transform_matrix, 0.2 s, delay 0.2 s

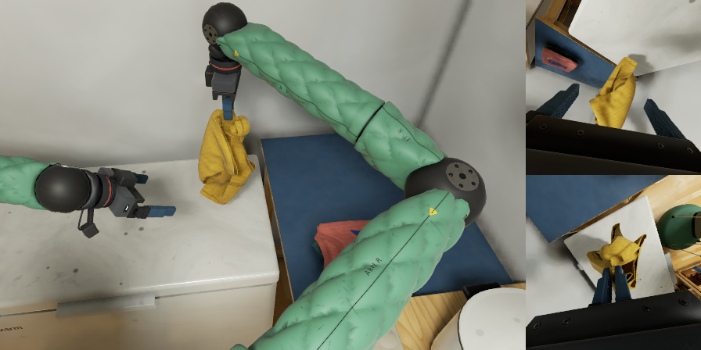R 790 -299 373, 0 0 -100, -99 13 0, 7. L 632 -136 269, 47 -60 -64, 79 62 0, 110. Camera 49 -334 945, 69 -5 -73, -4 -100 3
right matrix: -0.130 -0.992 -0.002 0.790 -0.991 0.130 0.004 -0.299 -0.004 0.002 -1.000 0.373; gripper: 0.007
left matrix: -0.396 0.788 0.471 0.632 0.506 0.615 -0.605 -0.136 -0.767 -0.001 -0.642 0.269; gripper: 0.110

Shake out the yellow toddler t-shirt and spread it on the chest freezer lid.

right matrix: -0.339 -0.941 0.002 0.790 -0.941 0.339 0.000 -0.299 0.000 -0.002 -1.000 0.367; gripper: 0.005
left matrix: -0.396 0.788 0.471 0.633 0.505 0.616 -0.605 -0.136 -0.767 -0.001 -0.642 0.269
